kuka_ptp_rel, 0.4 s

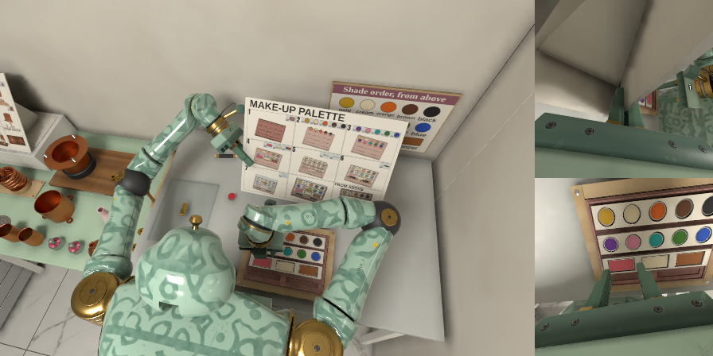R joints 111 26 -75 136 -115 122 -118, 338 -81 83, -1 0 -100, 13 -99 0, 40. L joints 100 18 -60 65 -94 113 -63, 574 6 171, -37 -72 -59, -87 4 49, 3. Torso joints 208. Base. Camera 82 -189 935, 50 15 -86, 20 -98 -5

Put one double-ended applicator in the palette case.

R: PTP_REL {A1 0.01, A2 -0.01, A3 -0.02, A4 -0.05, A5 0.00, A6 0.00, A7 -0.04}
L: PTP_REL {A1 -1.21, A2 0.18, A3 0.16, A4 0.47, A5 -0.48, A6 -0.48, A7 -0.30}
L: GRIP(0.0)
